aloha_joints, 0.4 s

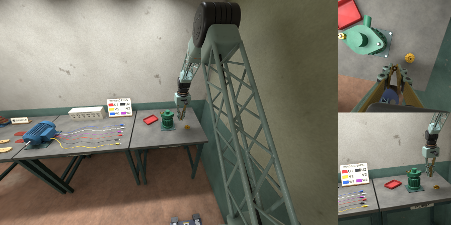R joints 0 45 94 0 42 -4, 866 4 156, 0 0 -100, 7 -100 0, 15. Torso joints 157. Camera 67 201 803, 81 -9 -58, -11 -99 0
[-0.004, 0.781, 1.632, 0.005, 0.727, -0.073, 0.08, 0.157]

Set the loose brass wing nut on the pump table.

[0.007, 0.870, 1.689, -0.009, 0.581, 0.223, 0.00, 0.157]
